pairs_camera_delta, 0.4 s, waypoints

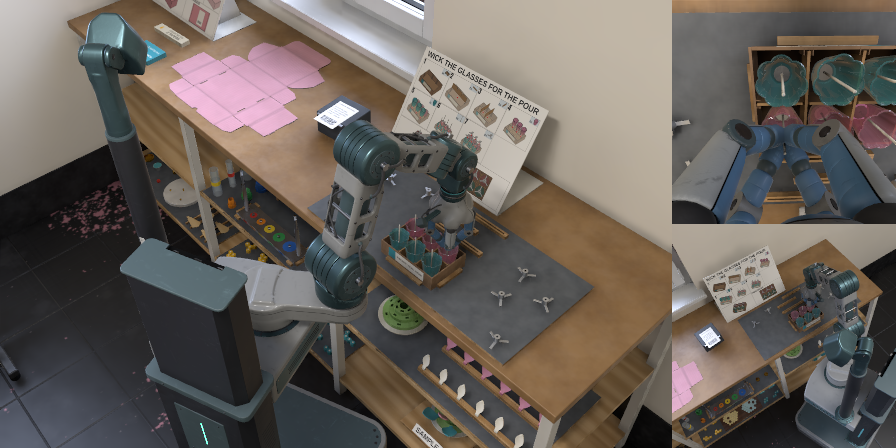R 268 41 1784, 5 68 73, 8 -74 67, 1, tips 0 -10 158, 11 0 158, 0 10 159, -9 0 159. Base. Camera 1385, -4 -71 -70

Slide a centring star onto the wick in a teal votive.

position x=+0 y=+0 z=+0 rotation rx=+0.0 ry=+0.0 rz=+0.0 grip=+14 thumb thumb_x=+0 thumb_y=-6 thumb_z=+0 index index_x=+6 index_y=+0 index_z=+0 middle middle_x=+0 middle_y=+7 middle_z=-1 ring ring_x=-7 ring_y=+0 ring_z=-1 | base forward=+0 left=+0 turn_left=+0.0
